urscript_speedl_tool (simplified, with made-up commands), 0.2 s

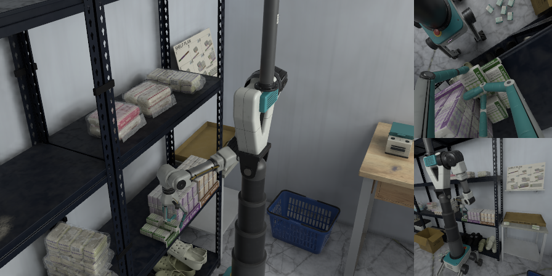R -172 1388 1630, 1 100 0, -100 1 -1, 68, tips 0 -42 199, -31 -18 157, -38 23 200. Base. Camera 2117, 0 49 87, 100 0 0

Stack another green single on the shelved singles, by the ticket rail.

speedl(in_tool([-0.024, 0.008, 0.048, 0.00, 0.00, 0.00]), a=5)
rq_move(177)
set_thumb([0.000, 0.000, 0.000])
set_index([0.000, 0.000, 0.000])
set_middle([0.000, 0.000, 0.000])
set_base([0.000, 0.000, 0.00])
